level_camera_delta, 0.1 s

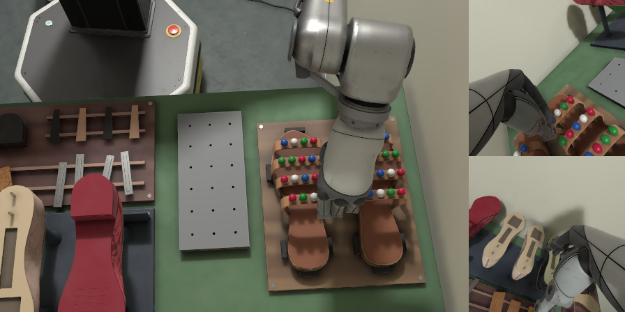R -408 536 270, 0 100 0, -9 0 -100, 104, tips 9 -10 133, 25 112 135, 7 113 135, -11 113 131. L 122 752 232, -1 100 -8, 20 8 98, 0, tips 19 -45 120, 20 -57 123, 7 -47 74, -10 -45 65. Base. Camera 839, -1 93 37, 100 2 0

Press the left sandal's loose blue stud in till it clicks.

R500501498500500500500 L500522502502500500500t501497501i501506498m500499499r500500500 B500500500
